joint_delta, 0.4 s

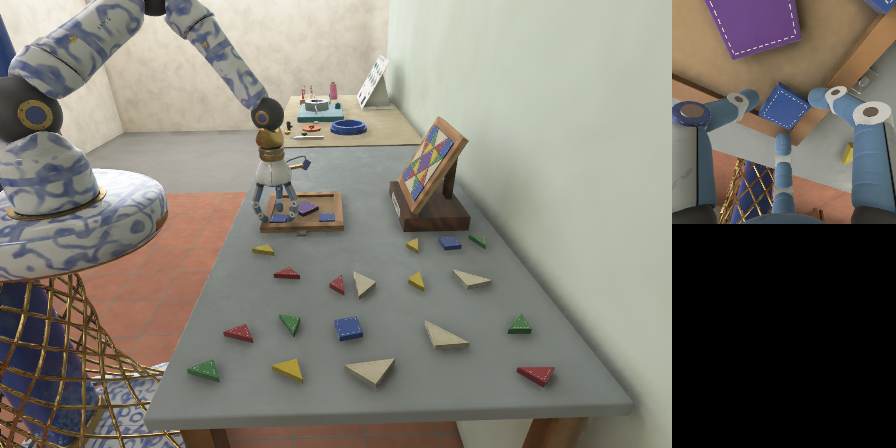R joints -57 51 -37 110 50 36 77, 444 202 33, 1 -1 -100, 1 -100 1, 54, tips 0 -35 146, 31 17 147, -31 17 147. Torso joints 581. Base. Camera 592 -646 470, 0 87 -49, 100 -1 -1

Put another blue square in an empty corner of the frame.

R504478492506476510473501t500500500i500500500m500500500 B500500500
